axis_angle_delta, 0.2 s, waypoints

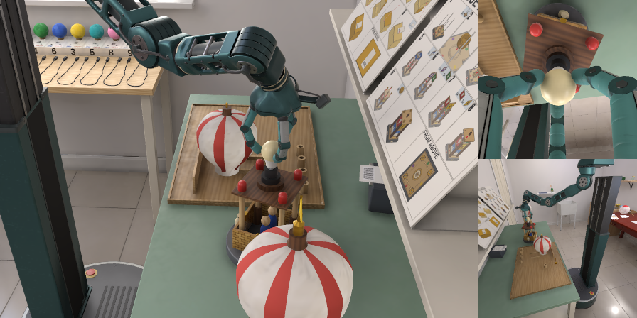R 551 -309 269, -1 0 -100, -65 -76 1, 38, tips 0 -26 152, 24 14 152, -24 14 152. Base. Camera 504 -1227 838, -2 84 -54, 100 3 1

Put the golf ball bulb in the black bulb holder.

position: -0.1 -0.1 -0.3; rotation: 0.00 0.00 -1.00 19.7; gripper: 2.2; thumb: 0.0 1.1 -0.4; index: -1.4 -0.8 -0.6; middle: 1.5 -0.9 -0.7
base: 0.0 0.0 0.0
